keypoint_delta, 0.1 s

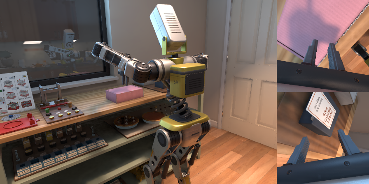R 226 303 1632, 5 64 76, 5 -76 64, 64. L -116 318 1413, -10 98 19, 81 19 -55, 24. Base. Camera 453, -1 27 96, 100 4 0

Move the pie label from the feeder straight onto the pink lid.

R500500500 L459492507511496522498500497 B500500500
